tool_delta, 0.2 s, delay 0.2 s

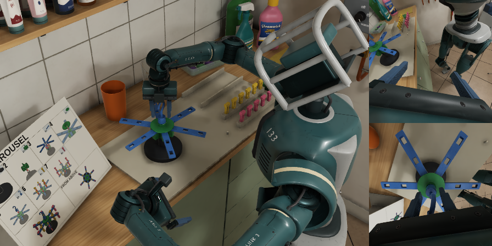R -84 912 1174, 0 100 0, 100 0 -3, 43. L -27 906 782, 53 59 61, 48 38 -79, 110. Base. Camera 1091, 0 63 78, 100 0 0

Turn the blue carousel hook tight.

R500500500500500401512 L500500500
